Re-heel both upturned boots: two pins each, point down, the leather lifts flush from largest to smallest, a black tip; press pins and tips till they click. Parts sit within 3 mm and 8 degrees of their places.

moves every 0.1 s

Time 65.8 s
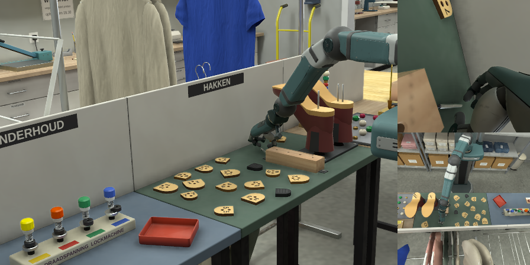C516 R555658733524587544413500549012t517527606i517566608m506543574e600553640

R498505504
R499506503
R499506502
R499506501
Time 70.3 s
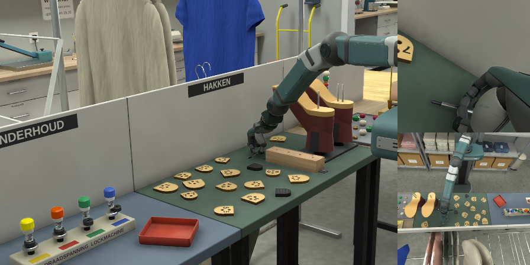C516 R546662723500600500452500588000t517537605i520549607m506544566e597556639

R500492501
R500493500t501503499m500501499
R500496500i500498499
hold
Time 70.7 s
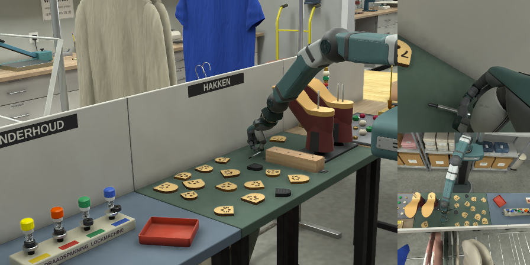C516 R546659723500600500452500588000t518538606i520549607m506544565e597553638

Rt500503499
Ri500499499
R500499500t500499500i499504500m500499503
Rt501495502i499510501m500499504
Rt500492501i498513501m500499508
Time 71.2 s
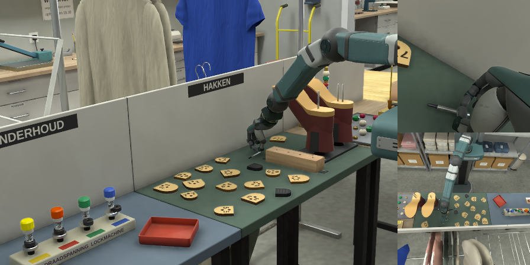C516 R546659723500600500452500587000t518536607i519555607m507544568e597553638

R500500500500499499500m500500505
R500500500502496497500i499506500m500501504
R500501500504491495500m500500502
R500502501506487492500
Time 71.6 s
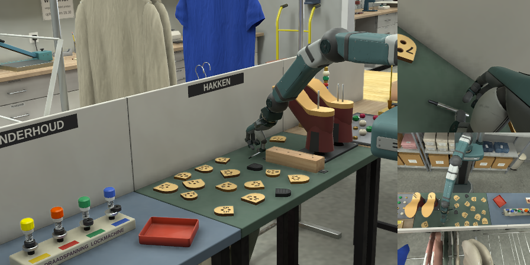C516 R546659724505600504443500582008t517530607i518563608m507544573e597553638

R500503501506486491500
R500502500505489494500m500500501
R500501500503494496500
R500501500501497498500
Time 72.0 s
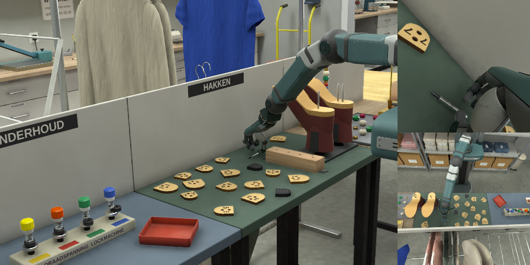C516 R546660724513599512432500574008t517530607i518564608m507544574e597554638

hold
hold
hold
R501503500
R501506500
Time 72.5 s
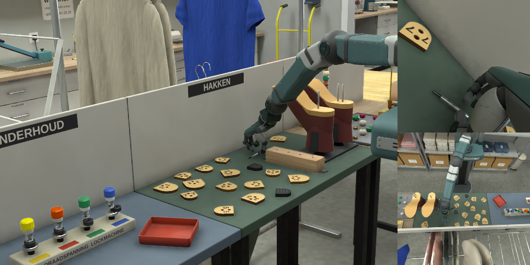C516 R546661724513598512432500574008t517530607i518564608m507544574e597555638

R501507500
R500505500
hold
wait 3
R500501500
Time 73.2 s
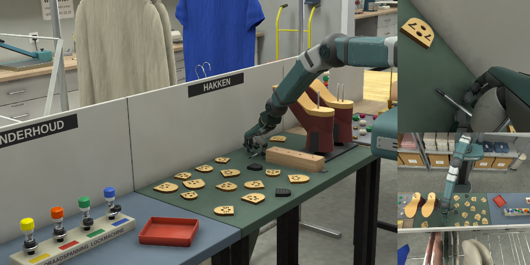C516 R546663724513598512432500574008t517530607i518564608m507544574e597557638

hold
hold
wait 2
Rt500505499i500495500
hold
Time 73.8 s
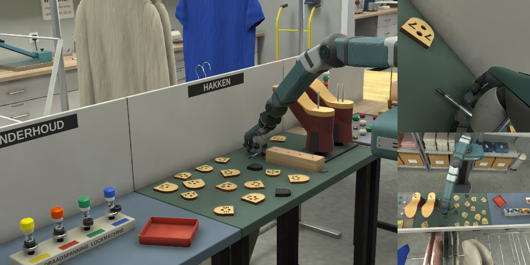C516 R546663724513598512432500574005t517532606i518562608m507544574e597557638

Rt500505500
Ri500495500
hold
Rt500497500i500495500
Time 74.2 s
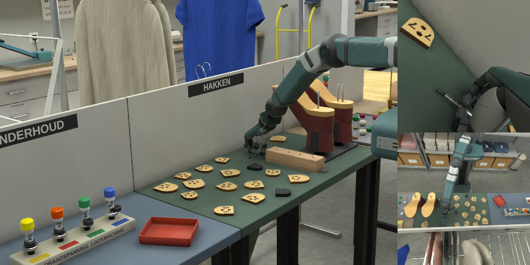C516 R546663724513598512432500574000t517536607i519556608m507544574e597557638

Rt500496500i500495500
hold
Rt500501499i500499499
Rt501505498i501498498m500500497
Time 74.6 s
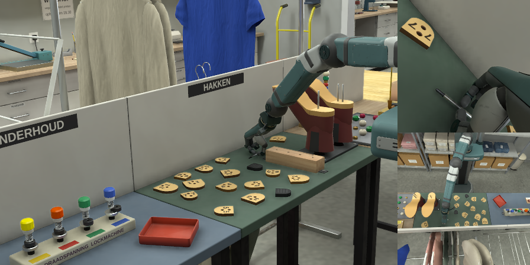C516 R546663724513598512432500574000t517533606i519553607m507544574e597557638

hold
Rm500500497
Rt500503499i500498499m500500497
R500501500m500500497
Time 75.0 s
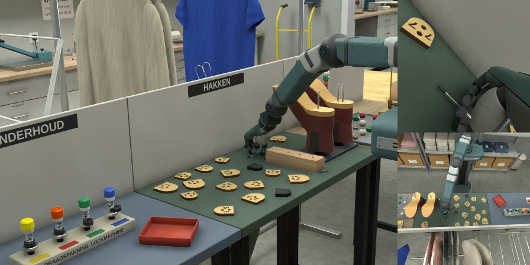C516 R546663724513598512432500574000t518535606i519553607m507544570e597557638

Ri500497499m500500497
Rm500500497
hold
Rm500500497
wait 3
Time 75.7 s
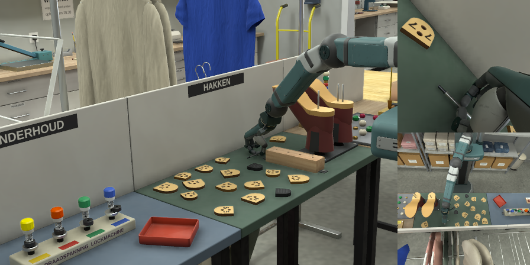C516 R546663724513598512432500574000t518535606i519553607m507544565e597557638

hold
hold
R500500500
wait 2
R500498500
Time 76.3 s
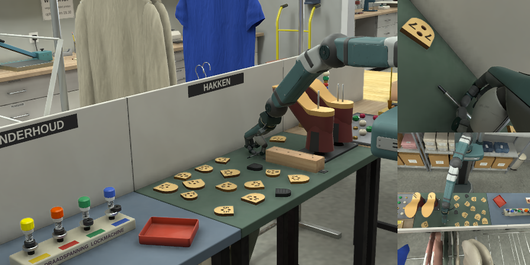C516 R546663724513598512432500574000t518535606i519553607m507544565e597557638

R500495500
R500493500
R501492500
R500492500
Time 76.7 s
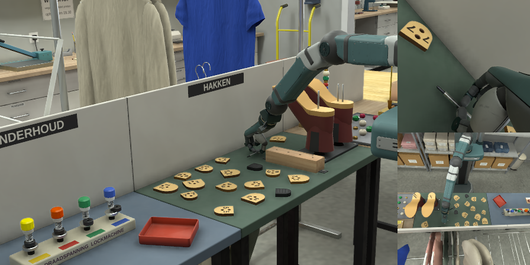C516 R546661724513598512432500574000t518535606i519553607m507544565e597555638

R500492501
R500492500
R500492500
hold
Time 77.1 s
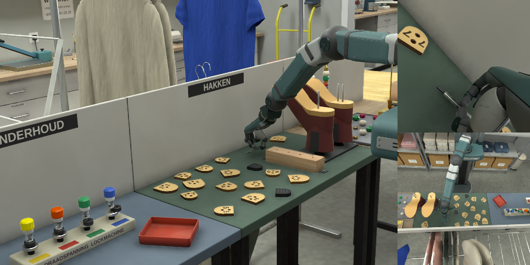C516 R546657724513598512432500574000t518535606i519553607m507544565e597551638

R500499500
hold
hold
R500489500
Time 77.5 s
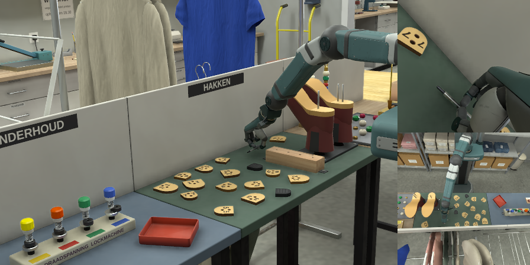C516 R546657724513598511432500574000t518535606i519553607m507544565e597551638

R501478500
R502468499501500500500
R503462499501499499500
R505460498502497498500
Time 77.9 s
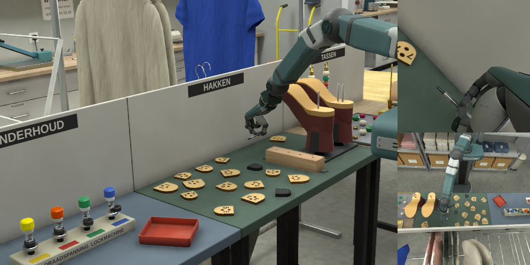C516 R547642724513598513431500573000t518535606i519553607m507544565e598540637

R507461498502497498500
R508461498502496497500
R508461498503496497500
R508461497503496497500
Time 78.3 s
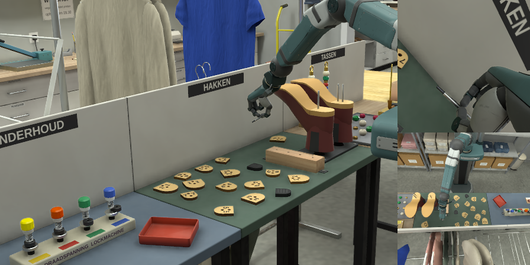C516 R551625723516597519427499569000t518535606i519553607m507544565e601525633

R508461497503496497500
R509461498503496497500
R509461498504496497500
R510462498504496497500
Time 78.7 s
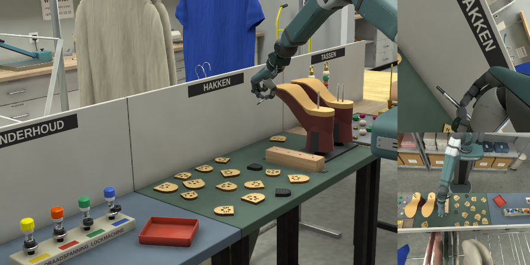C516 R554608722519595525423498564000t518535606i519553607m507544565e604512628

R512463497505495496500
R517470495508492494500
R523477493511490492500
R526483492514489492500
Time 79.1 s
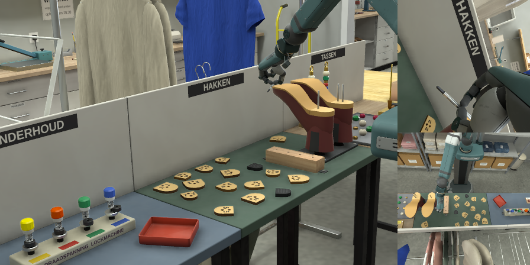C516 R563596720523588541415498553000t518535606i519553607m507544565e609501621

R527486492516489492500
R526489493516491492500
R525491494517492492500
R524492494518492492500
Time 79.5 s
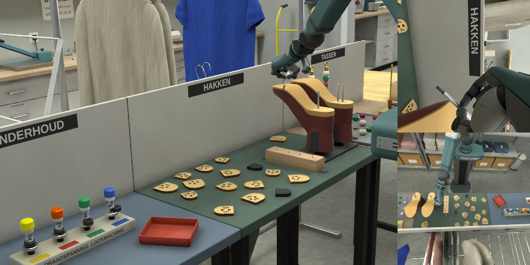C516 R573590718525572565408496540000t518535606i519553607m507544565e615493615

R524493494518494492500
R523495495518495493500
R522497495519496493500
R521498495520497494500
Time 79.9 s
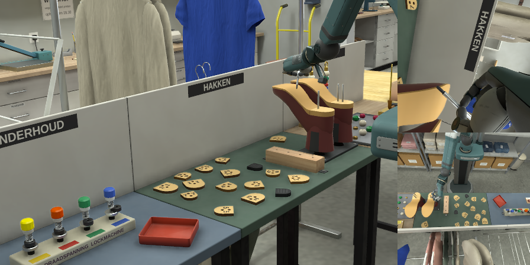C516 R583587716526548584405497532000t518535606i519553607m507544565e618491613

R521498495520498494500
R520499496519499494500
R519499497519500494500
R518499497520501494500
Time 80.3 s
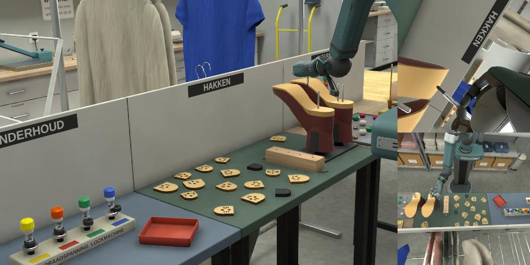C516 R591586714528519594405496530000t518535606i519553607m507544565e619494617

R518500497520502494500
R519500497520503494500
R520502497519503495500
R520512496512504497500
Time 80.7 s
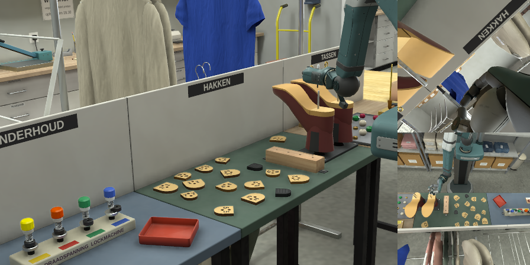C516 R599585712532491594405496532000t518535606i519553607m507544565e618502626

R518523497505503499500
R511527499
R505526500500501500500t499503499i501496498m500501500
R501522500
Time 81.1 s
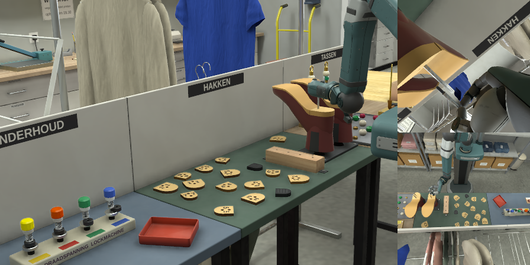C516 R603595712535489593406495534000t518535606i519552607m507544565e618512633

R500517500
R500509500
hold
hold
hold
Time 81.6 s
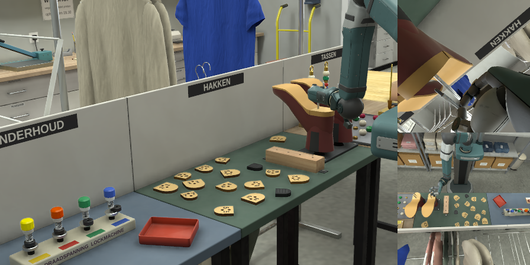C516 R603600712535489593406495534000t517535606i520552607m507545565e617516635

R499502500500500501500
R499504500501500503500
R499506500501499504500
R499506500501499505500
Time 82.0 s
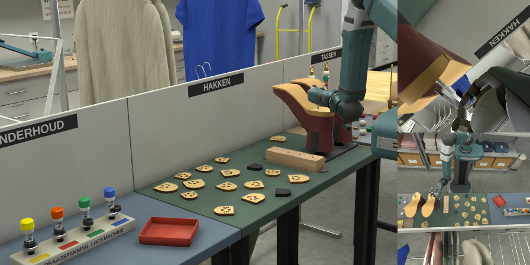C516 R603601712535490593406492534000t517535606i520552607m507545565e617518637

R499505500
R500505500
R500504500
R500503500
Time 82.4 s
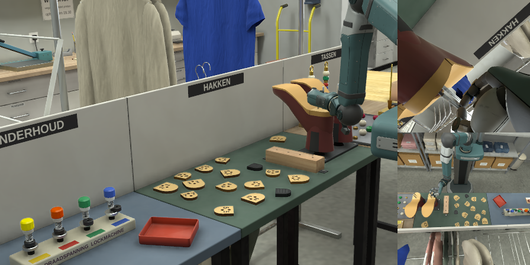C516 R602603712534490593406489533000t517535606i520552607m507545565e616520638

R500504500
R500505500
R500506500
R500505500
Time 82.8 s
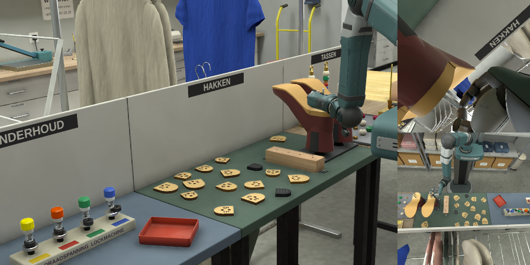C516 R602605712534490593406489533000t516535606i520552607m507545565e616522639

R500503500
hold
Rt502504499
hold
Rt501503499i500497498
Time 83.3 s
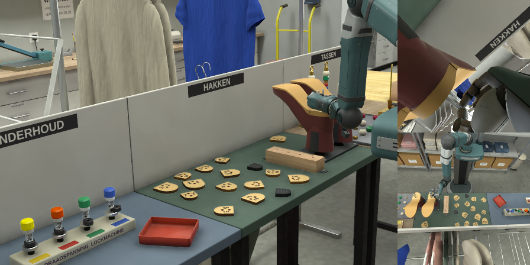C516 R602606712534490593406489533000t516535606i520552607m507545565e616523639

Rt500501499i500499499
R500500500t500499500i500501500
R501499499t500496500i500503500
R501499498t500494500i500505500
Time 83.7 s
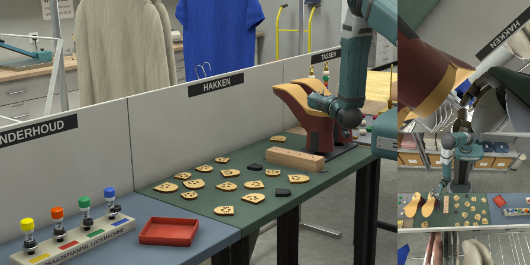C516 R603606711534490593406489533001t516533606i519554607m507545565e616523639

R501498497t501495500i499509500m500499504
R500498496t502499500m500499507
R499496493m500499507
R498494492500499501500m499500505
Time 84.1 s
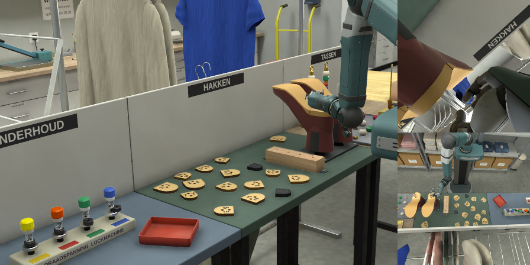C516 R602605709534490594406489533007t517531606i518562607m507543572e616521638

R498495494m499500503
hold
hold
Rm500500501
R500498500t500494500i499506500
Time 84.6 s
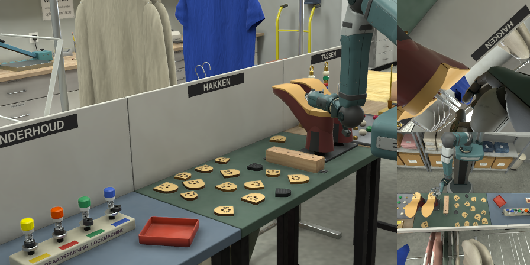C516 R602604708533490594406488532006t517531606i518562608m506543574e616520637

R500489500497500500500
R500480499494500502500
R500473498489499504500
R500473497485500505500
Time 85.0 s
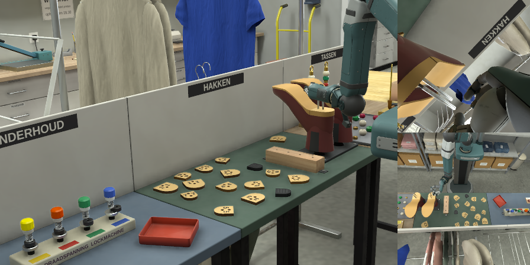C516 R602597708533500594406488533015t517526606i517568608m506543574e618509631

R501479498481500506500
R501487499478501508500
R501492500477503509500
R502496499477504510500
